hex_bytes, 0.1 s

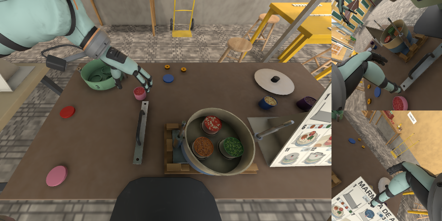R 410 98 179, 0 100 -1, -17 1 99, 81, tips 13 -10 103, 18 89 104, 3 90 105. L -97 254 230, 1 100 1, -99 1 11, 75, tips 12 5 104, 18 -83 105, 3 -83 105. Base. Head 0 43. Camera 435, 0 86 50, 100 0 0

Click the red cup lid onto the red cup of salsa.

8008008008008008000008008008008008008008008008007FD93380080B80772711C800800800800800800800800800800800800800800
